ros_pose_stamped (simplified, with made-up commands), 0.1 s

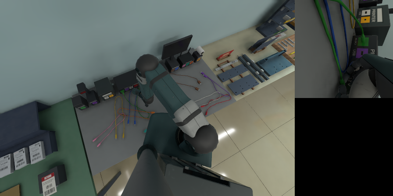R 393 373 3, 69 4 -72, -5 100 1, 0, tips 18 35 106, 20 56 108, 6 44 68. Base. Head 15 69. Camera -6 187 903, 35 9 -93, 25 -97 0
pose: {position: {x: 0.3934, y: 0.3731, z: 0.0030}, orientation: {x: -0.023, y: 0.927, z: 0.014, w: 0.374}}
gripper: {position: 0.0003}
thumb: {thumb_x: 0.0177, thumb_y: 0.0348, thumb_z: 0.1059}
index: {index_x: 0.0203, index_y: 0.0563, index_z: 0.1078}
middle: {middle_x: 0.0065, middle_y: 0.0439, middle_z: 0.0679}
base: {forward: 0.0000, left: 0.0000, turn_left: 0.000}
head: {pan: 0.258, tilt: 1.200}

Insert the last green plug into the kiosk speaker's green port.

pose: {position: {x: 0.3927, y: 0.3720, z: 0.0018}, orientation: {x: -0.024, y: 0.927, z: 0.011, w: 0.374}}
gripper: {position: 0.0000}
thumb: {thumb_x: 0.0187, thumb_y: 0.0468, thumb_z: 0.0999}
index: {index_x: 0.0203, index_y: 0.0443, index_z: 0.1008}
middle: {middle_x: 0.0065, middle_y: 0.0439, middle_z: 0.0658}
base: {forward: -0.0001, left: 0.0000, turn_left: 0.000}
head: {pan: 0.255, tilt: 1.200}
